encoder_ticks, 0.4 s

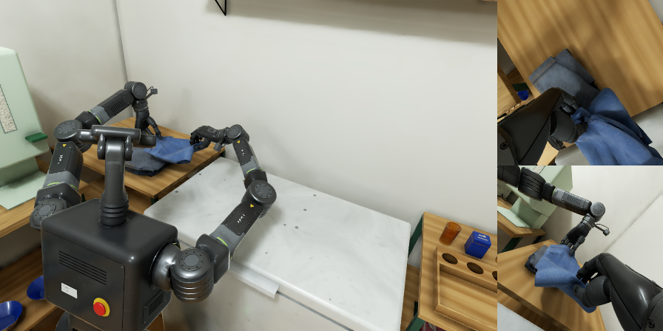R joints 107 11 -70 54 -49 55 124, 649 109 995, 10 57 -81, 3 82 58, 5, tips 17 41 122, 21 61 125, 4 61 125, -12 56 122, -27 58 109. L joints 129 38 -94 52 108 -106 106, 632 290 994, 0 -73 -68, -4 -68 73, 8, tips 16 -37 123, 22 -61 125, 4 -60 125, -12 -57 122, -28 -58 109. Torso joints 127. Base. Camera -296 -479 1577, 80 29 -52, 38 -92 7
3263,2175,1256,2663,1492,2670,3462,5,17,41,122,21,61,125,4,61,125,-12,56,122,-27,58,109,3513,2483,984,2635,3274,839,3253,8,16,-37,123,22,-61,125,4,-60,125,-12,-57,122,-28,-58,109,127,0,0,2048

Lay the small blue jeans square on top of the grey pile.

3266,2087,1224,2634,1464,2589,3498,0,17,53,118,21,51,122,4,57,123,-12,57,122,-27,59,109,3502,2515,975,2544,3239,820,3103,0,17,-53,117,21,-50,122,5,-57,123,-12,-56,122,-28,-58,109,129,0,0,2048
